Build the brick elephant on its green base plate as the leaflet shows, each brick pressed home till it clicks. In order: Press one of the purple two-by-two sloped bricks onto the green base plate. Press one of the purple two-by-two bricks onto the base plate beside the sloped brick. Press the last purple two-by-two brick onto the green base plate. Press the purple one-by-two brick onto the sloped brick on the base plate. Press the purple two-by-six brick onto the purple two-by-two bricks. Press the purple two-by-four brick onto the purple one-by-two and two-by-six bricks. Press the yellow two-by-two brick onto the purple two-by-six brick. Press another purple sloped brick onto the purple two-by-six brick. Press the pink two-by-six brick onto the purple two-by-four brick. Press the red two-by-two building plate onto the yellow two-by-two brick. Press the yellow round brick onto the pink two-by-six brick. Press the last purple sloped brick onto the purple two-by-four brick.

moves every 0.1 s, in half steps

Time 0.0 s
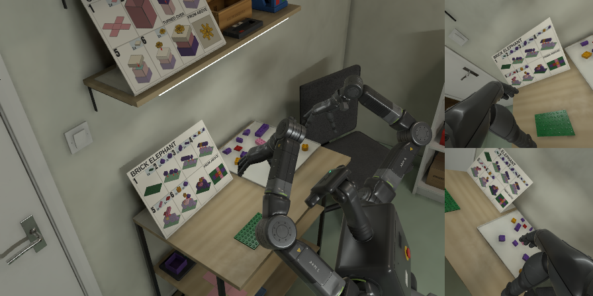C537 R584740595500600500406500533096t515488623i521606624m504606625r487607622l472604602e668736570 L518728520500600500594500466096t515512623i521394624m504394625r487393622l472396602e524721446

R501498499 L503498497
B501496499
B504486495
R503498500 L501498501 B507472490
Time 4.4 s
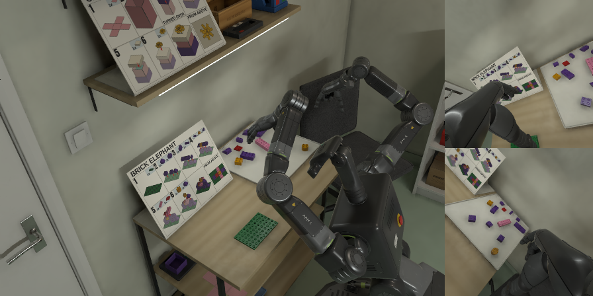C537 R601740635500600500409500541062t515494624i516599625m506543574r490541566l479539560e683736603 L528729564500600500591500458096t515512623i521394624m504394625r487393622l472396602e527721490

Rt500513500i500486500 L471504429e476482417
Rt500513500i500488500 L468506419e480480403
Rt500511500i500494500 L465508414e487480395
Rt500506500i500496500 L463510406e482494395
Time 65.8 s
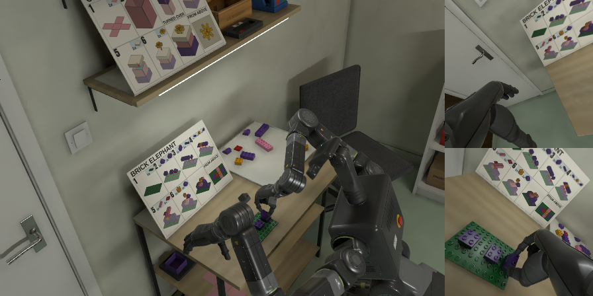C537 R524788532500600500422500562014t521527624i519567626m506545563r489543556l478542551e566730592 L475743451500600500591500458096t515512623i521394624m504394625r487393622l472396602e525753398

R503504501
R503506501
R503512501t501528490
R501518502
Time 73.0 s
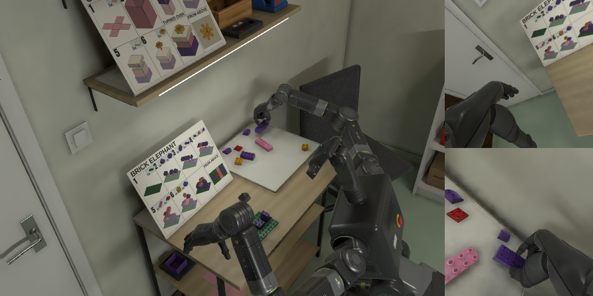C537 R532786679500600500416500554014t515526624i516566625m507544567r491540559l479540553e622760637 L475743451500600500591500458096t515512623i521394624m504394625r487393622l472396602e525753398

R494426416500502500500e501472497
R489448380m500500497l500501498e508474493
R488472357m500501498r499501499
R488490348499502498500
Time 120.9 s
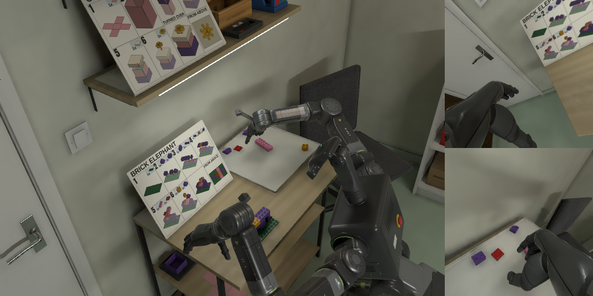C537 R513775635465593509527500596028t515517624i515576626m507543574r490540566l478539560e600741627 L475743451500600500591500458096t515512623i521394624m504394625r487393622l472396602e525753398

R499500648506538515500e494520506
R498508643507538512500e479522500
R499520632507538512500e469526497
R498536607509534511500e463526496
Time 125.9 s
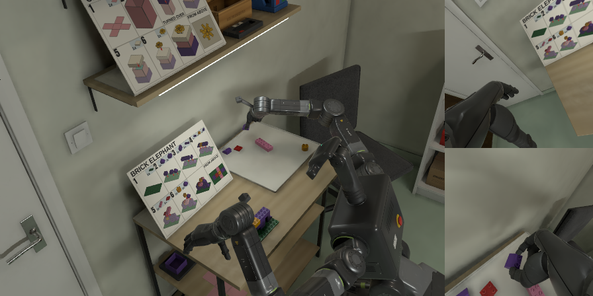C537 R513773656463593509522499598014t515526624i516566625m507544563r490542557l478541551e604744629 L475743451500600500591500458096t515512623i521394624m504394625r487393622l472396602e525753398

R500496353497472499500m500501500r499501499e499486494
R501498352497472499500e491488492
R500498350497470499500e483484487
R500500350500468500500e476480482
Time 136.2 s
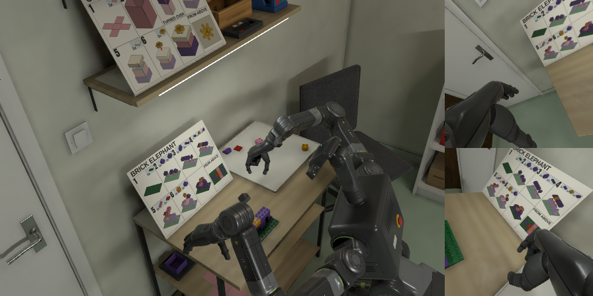C537 R520775579497598478401500514028t515517624i515577626m506543574r490540566l478539559e606750632 L475743451500600500591500458096t515512623i521394624m504394625r487393622l472396602e525753398

R523498646512462500500
R522498644512462500500
R522498644512462500500
R523498643513462502500e527518508
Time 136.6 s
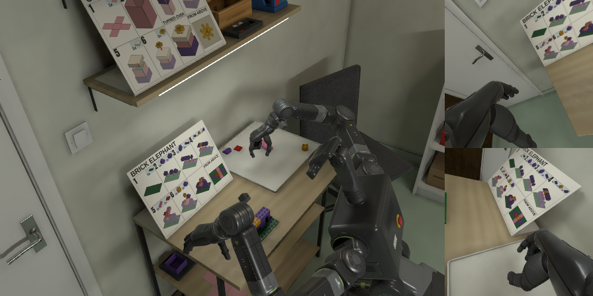C537 R524775607502599485401500489028t515517624i515577626m506543574r490540566l478539559e617758636 L475743451500600500591500458096t515512623i521394624m504394625r487393622l472396602e525753398

R523500646513464502500e516512505
R523500641511464503500e503506501
R521510635511466503500
R520518624510466506500
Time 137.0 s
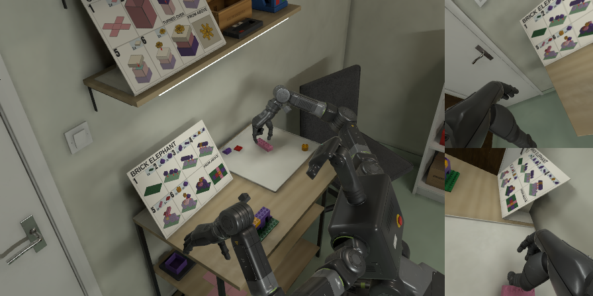C537 R529775634503600492406500467028t515517624i515577626m506543574r490540566l478539559e619760637 L475743451500600500591500458096t515512623i521394624m504394625r487393622l472396602e525753398

R518538600509468504500
R512552574509470504500
R508558542509474504500
R506552519506480503500
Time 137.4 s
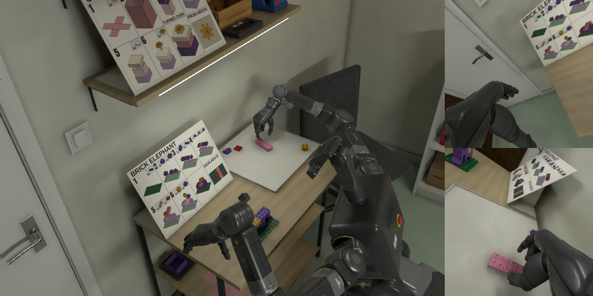C537 R532785650501600498414500449028t515517624i515577626m506543574r490540566l478539559e617764637 L475743451500600500591500458096t515512623i521394624m504394625r487393622l472396602e525753398

R503532505505488502500
R503512501503494501500
hold
hold
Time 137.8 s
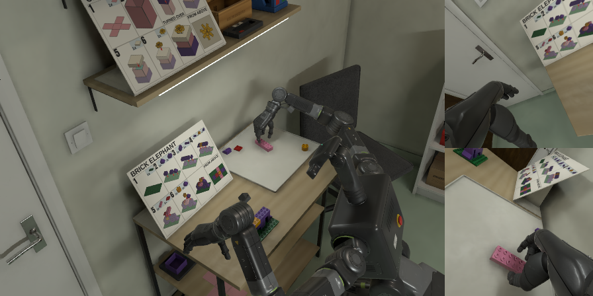C537 R532789651500600500417500444028t515517624i515577626m506543574r490540566l478539559e617765637 L475743451500600500591500458096t515512623i521394624m504394625r487393622l472396602e525753398

hold
hold
hold
R501496497
R500496496
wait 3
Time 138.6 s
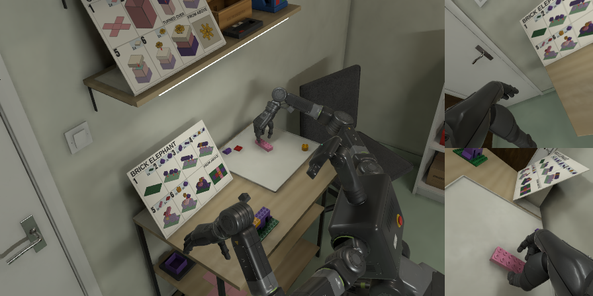C537 R532789651500600500417500444028t515517624i515577626m506543574r490540566l478539559e617765637 L475743451500600500591500458096t515512623i521394624m504394625r487393622l472396602e525753398

R499512498500496500500t500503500i500496500
R498526497500492500500t500505500i500494500
R498530497i500494500e500506500
R499524498t500504500i500494500
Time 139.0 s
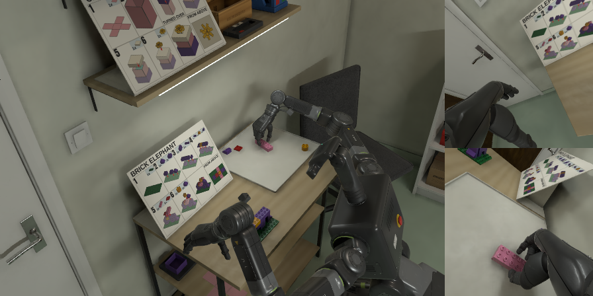C537 R532793650500600500419500441022t515521624i515572626m506543574r490540566l478539559e616766637 L475743451500600500591500458096t515512623i521394624m504394625r487393622l472396602e525753398

R502512499t500504500i500494500
Rt500504500i500493500
Rt500504500i500493499
Rt500505499i500493498
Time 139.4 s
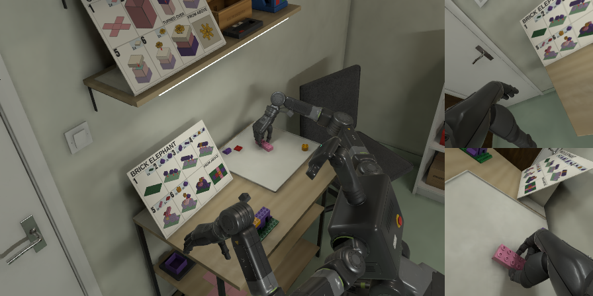C537 R532795650500600500419500441017t515523625i515567626m506543574r490540566l478539559e617767638 L475743451500600500591500458096t515512623i521394624m504394625r487393622l472396602e525753398

Rt501516496i502484495m500500498r500500498l501500498
Rt502526491i504475490m500500497r500500497
Rt503529490i505473489m500500497l501500497
Ri505472488m500500497r500500497
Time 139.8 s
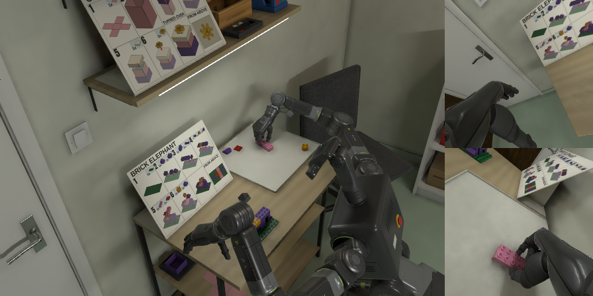C537 R532795650500600500419500441014t515525624i519566626m506543571r490540563l479540557e617767638 L475743451500600500591500458096t515512623i521394624m504394625r487393622l472396602e525753398

Rm500500497r500500497l500500498
R502484499i499471488m500500497l500500498
R502460499t506528491m500500497r500500497l500501498
R500430491500498500500
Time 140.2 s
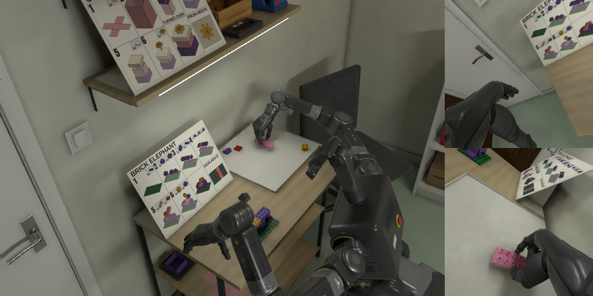C537 R532791650500600500419500441014t513526624i520565626m506544567r490540560l479540554e616766637 L475743451500600500591500458096t515512623i521394624m504394625r487393622l472396602e525753398

R500408475500496500500t508528490m500500497r500501497l500501498
R495406443500494500500
R494422404500494500500i500472488m500500497r500501498l500501498e496470493
R490448372500494500500
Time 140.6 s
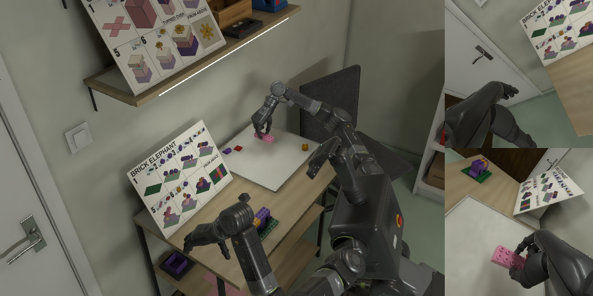C537 R530775638500600500422500438014t515525624i520565626m506544564r490541557l478541552e613760636 L475743451500600500591500458096t515512623i521394624m504394625r487393622l472396602e525753398

R492472355500494500500
R490490349500492500500t506528490m500502499r499501499
R489498350500492500500e484492495
R489498350498492501500e474484491
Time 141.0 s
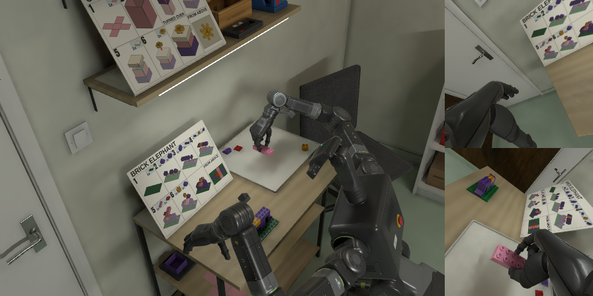C537 R527773609500600501425501434015t517525624i520565626m506545563r490542556l478542551e612758636 L475743451500600500591500458096t515512623i521394624m504394625r487393622l472396602e525753398

R491498346498494501500
R491496346498494501500
R490498349498492501500
R489498350498492501500e432474469
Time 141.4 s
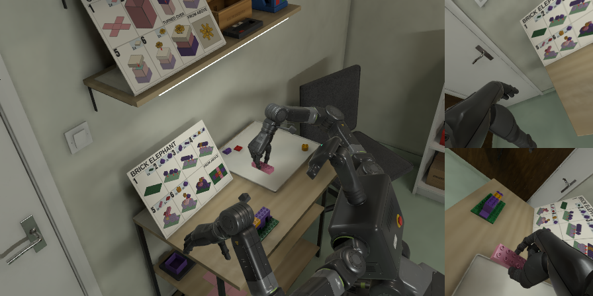C537 R524773580500600501428501431015t517525624i520565626m506545563r490542556l478542551e604755633 L475743451500600500591500458096t515512623i521394624m504394625r487393622l472396602e525753398

R489498350498492501500t505529490r500501499e431466463
R490496349498494501500e425460453
R491498351498494501500e417466443
R490498356498494501500e419468438
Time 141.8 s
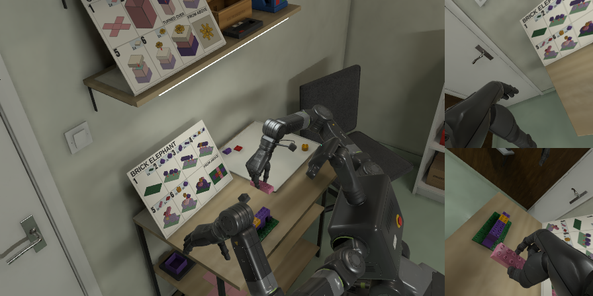C537 R520773551500600500431500428015t519525624i520565626m506545563r490543556l478542551e589748625 L475743451500600500591500458096t515512623i521394624m504394625r487393622l472396602e525753398

R492500364498492501500e423470433
R495504381498494501500e434474436
R496508399498494501500e443482440
R496516424498496501500
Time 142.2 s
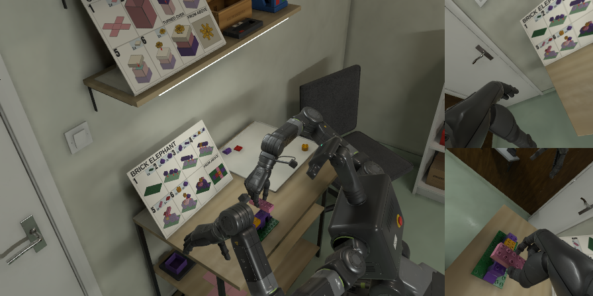C537 R518774529500600500434500425015t519525624i520565626m506545563r490543556l478542551e576742613 L475743451500600500591500458096t515512623i521394624m504394625r487393622l472396602e525753398

R497522454500496500500
R501522477
R502512492
hold
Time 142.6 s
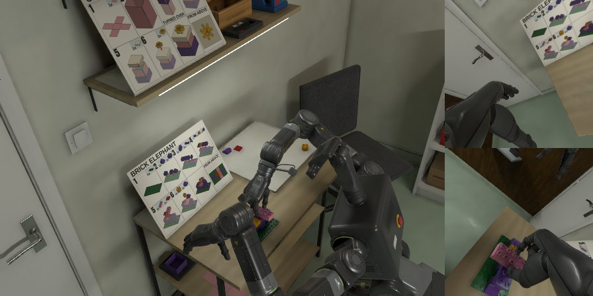C537 R517778524501600500435501424015t519525624i520565626m506545563r490543556l478542551e572743609 L475743451500600500591500458096t515512623i521394624m504394625r487393622l472396602e525753398

hold
R503498501498498501500
hold
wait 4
R502498503
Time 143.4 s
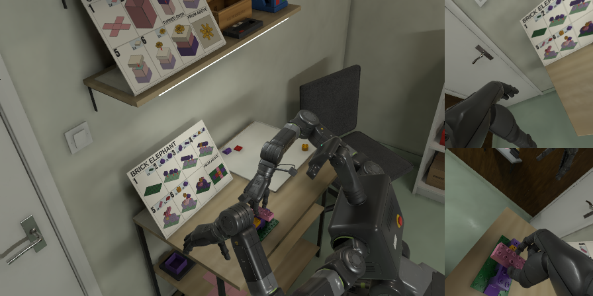C537 R517778524500600500436500423015t519525624i520565626m506545563r490543556l478542551e572743609 L475743451500600500591500458096t515512623i521394624m504394625r487393622l472396602e525753398

hold
hold
hold
R501498502502500503500
R499498503506500506500
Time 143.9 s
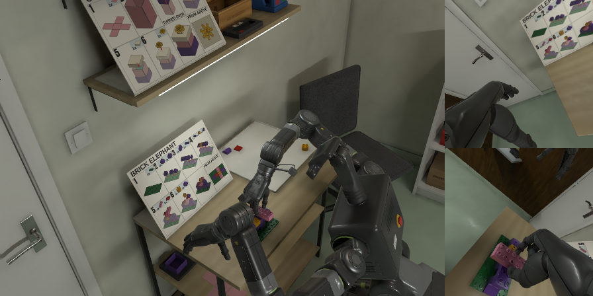C537 R517778524499600500436500423015t519525624i520565626m506545563r490543556l478542551e572743610 L475743451500600500591500458096t515512623i521394624m504394625r487393622l472396602e525753398

R499500503508500509500
R498500501508500509500
hold
hold
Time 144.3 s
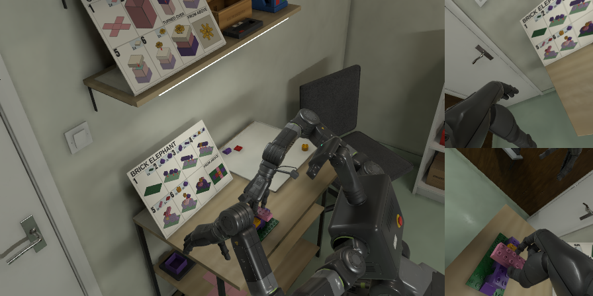C537 R516778525495600505436500423015t519525624i520565626m506545563r490543556l478542551e572741609 L475743451500600500591500458096t515512623i521394624m504394625r487393622l472396602e525753398

hold
R504500502
R504500502500498500500
R503502501
hold
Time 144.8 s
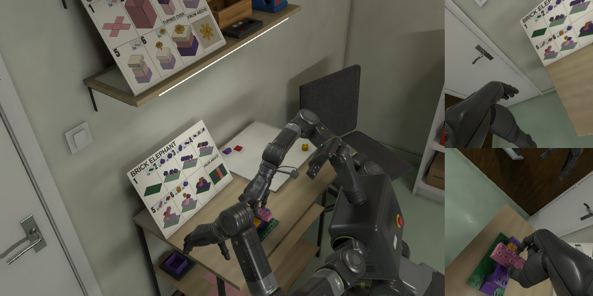C537 R516779525495600505436500423015t519525624i520565626m506545563r490543556l478542551e572742609 L475743451500600500591500458096t515512623i521394624m504394625r487393622l472396602e525753398

R503504501
R503506501
R504514502
R503520501
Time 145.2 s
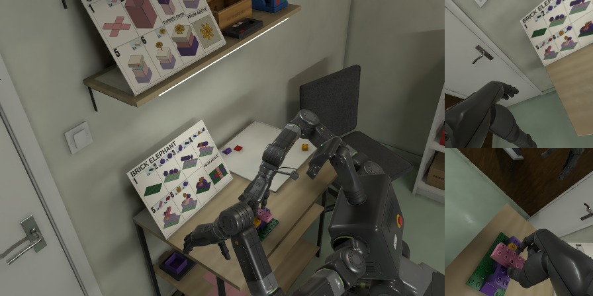C537 R516780525494600505436500423015t519525624i520565626m506545563r490543556l478542551e572743609 L475743451500600500591500458096t515512623i521394624m504394625r487393622l472396602e525753398

R503522501
R501522502
hold
R501516502t499528490
R503508501
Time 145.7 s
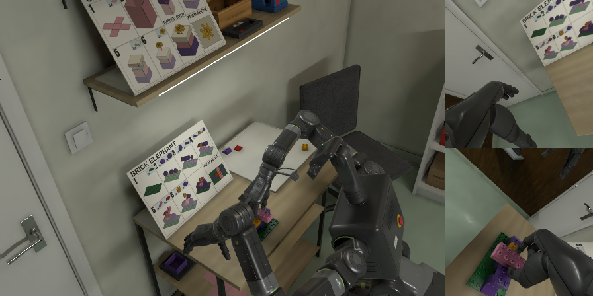C537 R516781525494600504436499423015t519525624i519565625m506545563r490543556l478542551e572743610 L475743451500600500591500458096t515512623i521394624m504394625r487393622l472396602e525753398

R504500502e502494499
R502500503
hold
hold
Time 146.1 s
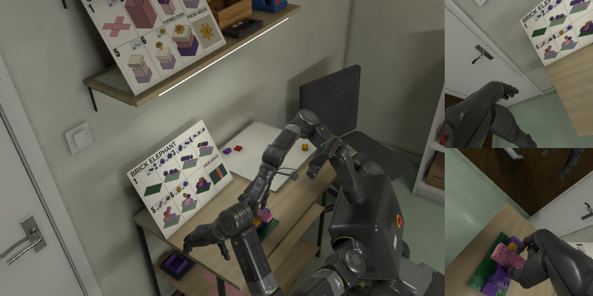C537 R516781525495600504436500423016t518525624i519565625m506545563r490543556l478542551e572742609 L475743451500600500591500459096t515512623i521394624m504394625r487393622l472396602e525753398

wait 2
R503500501t500515496i500485495
R503498501t501500500i500499500
Rt500499500i500501500
Rt500499500i501501500
R503496501t500499500i501502500
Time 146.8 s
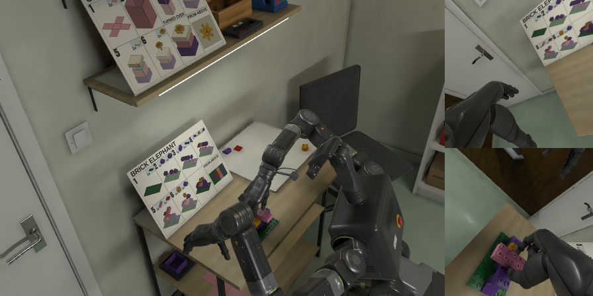C537 R516781525495600505436500423019t518522624i519567626m506545563r490543556l478542551e572742609 L475743451500600500591500458096t515512623i521394624m504394625r487393622l472396602e525753398

R503492501t500498500i501502500
R503484501t499493500i499509500m500499504r500499504l500499502
R503476501t498494500i497508500m500498507r500499503l501497503
R503474501t497497500i496506500m500498507r500498507l501498505
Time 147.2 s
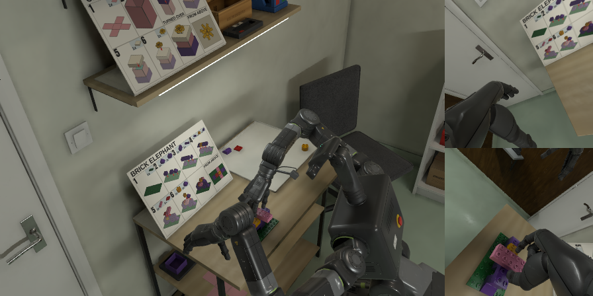C537 R516778525495600505436500423027t517517624i519574626m506544566r490542558l478540553e572741609 L475743451500600500591500458096t515512623i521394624m504394625r487393622l472396602e525753398

R503478501m500499507r500499504l500499503
R503486501i498501500l500500502
Rm500500503r500500502l500500502
Rr500499503l501499502
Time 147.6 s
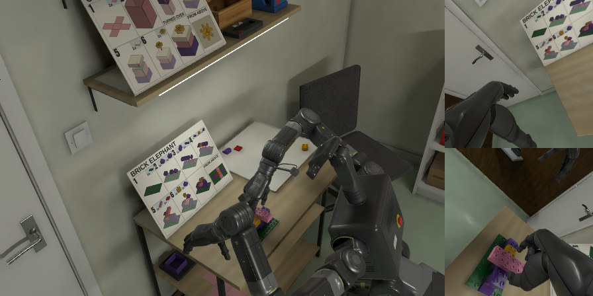C537 R516775525495600505436500423028t515517624i516576626m506543573r490541562l478539556e572740609 L475743451500600500591500458096t515512623i521394624m504394625r487393622l472396602e525753398

Rr500500502l501500502
Rr500500502l501500502
Rt500499500i500502500
Rt500493501i499509501
Rt499483501i499519500
